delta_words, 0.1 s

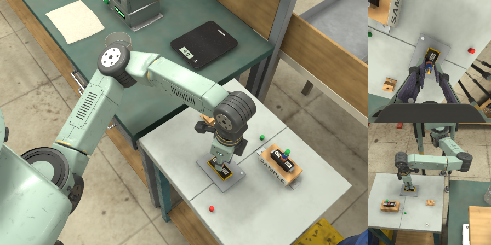R 112 822 386, 0 100 0, -47 0 -88, 21. Base. Camera 884, 1 85 53, 100 -1 0

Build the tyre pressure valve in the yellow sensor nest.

R right 0 ccw 25
